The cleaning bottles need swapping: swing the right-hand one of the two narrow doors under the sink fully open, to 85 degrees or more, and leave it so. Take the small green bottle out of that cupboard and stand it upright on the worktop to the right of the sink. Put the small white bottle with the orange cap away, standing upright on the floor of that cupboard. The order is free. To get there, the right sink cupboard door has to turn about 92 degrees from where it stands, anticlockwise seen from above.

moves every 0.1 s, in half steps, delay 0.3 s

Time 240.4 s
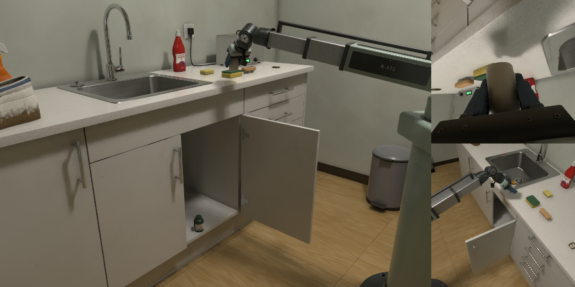C520 R521558674471564571408500461046e558526621

R523594425500490500500
R516610438500490500500
R511614451498490500500
R502618462498492500500
R499622469498492500500
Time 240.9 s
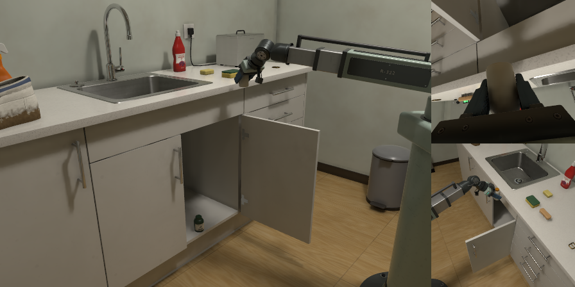C520 R528579651463564568412501452046e572545601

R497622479498494500500
R494626482500494500500
R488624489500494500500
R485626493498494500500
R484624498498494500500
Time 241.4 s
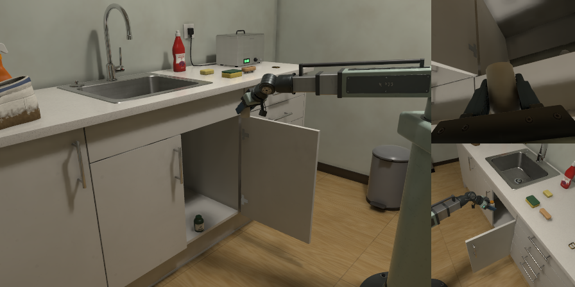C520 R528612644459564565416500446046e574572596

R484624500
R483622504498496500500
R480624506498494500500
R477624509
R477620511500496500500
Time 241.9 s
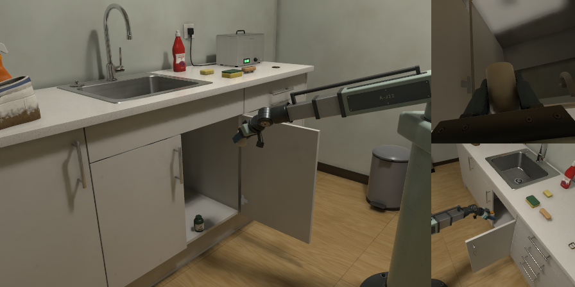C520 R523646644456564563418500442046e570601597

R477622511500496500500
R475624513500496500500
R474622515500496500500
R473622519498496498500
R473618521
